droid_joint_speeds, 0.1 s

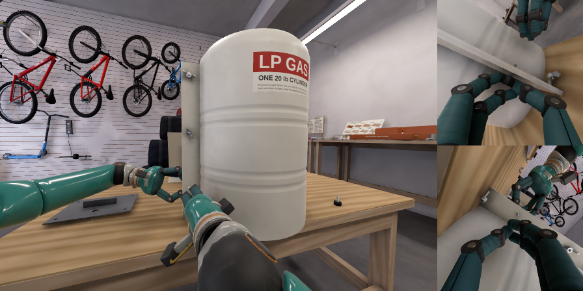R joints 43 8 -45 114 -45 -48 12, 511 98 704, 91 40 -10, -15 57 81, 0, tips 0 -5 145, 12 4 146, -12 4 146. L joints 68 43 -9 59 122 -87 -62, 604 155 705, -2 -99 -15, -44 14 -89, 0, tips 0 10 143, 12 -19 147, -12 6 141. Torso joints 261. Base. Head 6 3. Camera 174 10 853, 99 11 -5, 11 -99 0

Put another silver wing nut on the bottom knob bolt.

[0.00, 0.00, 0.00, 0.00, 0.00, 0.00, 0.00, 1.00, 0.000, 0.000, 0.000, 0.000, 0.000, 0.000, 0.000, 0.000, 0.000, -0.28, 0.03, 0.11, 0.41, -0.01, 0.34, 0.24, 1.00, 0.000, 0.000, 0.000, 0.000, 0.000, 0.000, 0.000, 0.000, 0.000, 0.000, 0.000, 0.000, 0.00, 0.00, 0.00]
